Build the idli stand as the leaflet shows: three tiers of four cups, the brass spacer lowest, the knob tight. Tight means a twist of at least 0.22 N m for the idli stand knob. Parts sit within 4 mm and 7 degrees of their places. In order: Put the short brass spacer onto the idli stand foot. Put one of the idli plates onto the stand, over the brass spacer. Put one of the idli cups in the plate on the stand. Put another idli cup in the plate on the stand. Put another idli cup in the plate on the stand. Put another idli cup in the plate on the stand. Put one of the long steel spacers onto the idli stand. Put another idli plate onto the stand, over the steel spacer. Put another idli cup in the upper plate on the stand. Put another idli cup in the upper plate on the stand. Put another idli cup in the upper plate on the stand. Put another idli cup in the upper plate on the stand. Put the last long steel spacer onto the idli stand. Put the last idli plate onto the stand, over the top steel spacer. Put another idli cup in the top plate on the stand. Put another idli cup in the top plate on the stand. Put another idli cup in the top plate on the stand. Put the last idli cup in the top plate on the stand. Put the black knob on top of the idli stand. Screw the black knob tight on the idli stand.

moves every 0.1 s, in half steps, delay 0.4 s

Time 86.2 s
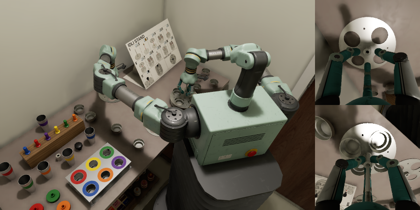C546 R556722491498600500440499420018t500485646i515508646m484510646e627657491 L448734506500600500593500463038t500527647i523487647m477487647e457662437

R503390497t500476500i521512500m480512500 Lt500495500i495503500m505503500
R504382499t500483500m486508500 Lt500495500i495503500m505503500
R506394500t500491500 Lt500495500i499501499m501501499
R515410505 Lt500497498i494503497m506503497
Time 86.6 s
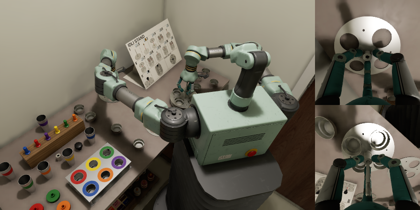C546 R556716491498600500440499420032t500476646i520512646m478513646e627652491 L448738506500600500593500463026t500521647i518490647m482490647e458664437

R536430519499500498500 Lt500492495i488507493m512507493
R562446535 L503496497t500488493i482510490m518510490
R589462553 L505482496500498500500t500487494i482510490m518510490
R607476568 L511466494500494500500
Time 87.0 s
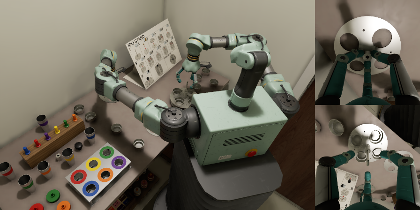C546 R556699491498600500440499420072t500456647i538522646m462523646e628640489 L448738506500600500593500463020t500517648i516491648m484491648e458664437

R617486577 L526450489500488500500m516510491
R618492581499500498500 L548440479500480500500
R611494579 L576432469500476500500
R600492572501500497500 L597426463500472500500
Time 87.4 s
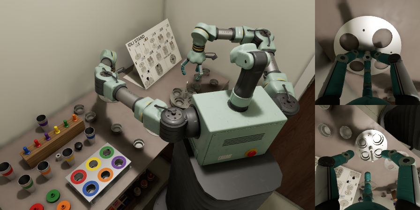C546 R565691497499600500440499420073t500455647i539523646m461523646e638635488 L448738506500600500593500463017t500517646i514492646m486491646e457663437

R581494560 L613424460500472500500
R563494545 L619424459498472501500
R540494528 L624424460498472501500
L624426462500470500500
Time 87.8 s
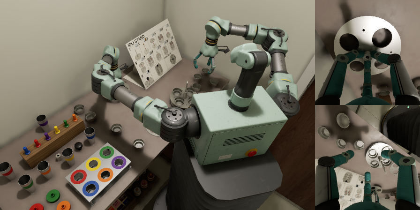C546 R583690510499600499440499420073t500455647i539523646m461523646e651634486 L456729503500600500596500473017t500517646i514491646m486492646e454657432

L626426466500470500500
L624428466499472498500t500487494i484511491e525476529
L627428469499472498500e532476535
L627430469499472498500e538478542
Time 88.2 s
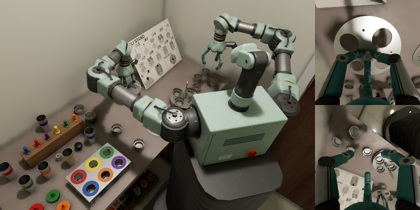C546 R593689518500600500440500420073t500455647i539523646m461523646e656633485 L475717498500600500599500488017t500517646i514491646m486492646e453651430

L630432471500472500500
L630436471500472500500
L632442472500470500500
L635448473500470500500
